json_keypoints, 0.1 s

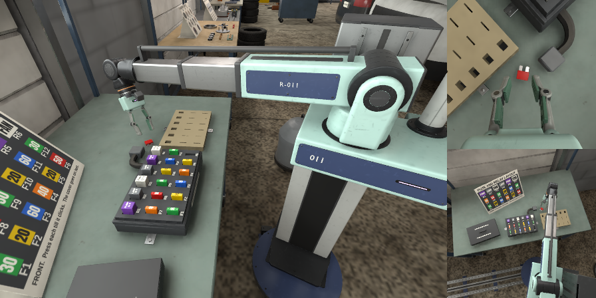R 123 -680 60, 13 40 -91, 95 -31 0, 40. Base. Camera 646 -88 537, -71 -35 -62, -44 90 0
{"arm": {"points": [107.6, -728.6, 168.7, 94.9, -670.7, 60.1, 151.9, -689.6, 60.0]}, "base": [0.0, 0.0, 0.000]}

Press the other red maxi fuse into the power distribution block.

{"arm": {"points": [99.8, -725.6, 158.4, 96.4, -666.5, 49.8, 149.7, -694.0, 49.7]}, "base": [0.2, 0.1, 0.000]}
